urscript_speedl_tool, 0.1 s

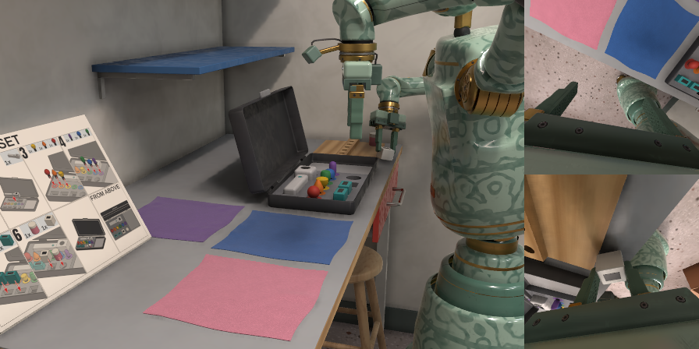R 400 430 1813, -12 90 -42, 95 23 23, 41. L 170 203 1044, 0 100 0, 11 0 99, 110. Base. Camera 469, 0 27 96, 100 1 0

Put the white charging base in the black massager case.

speedl(in_tool([-0.067, -0.133, -0.102, -0.48, -0.03, -0.01]), a=5) # right
rq_move(174) # right
speedl(in_tool([0.000, 0.000, 0.000, 0.00, 0.00, 0.00]), a=5) # left
rq_move(0) # left
set_base([0.000, 0.000, 0.00])
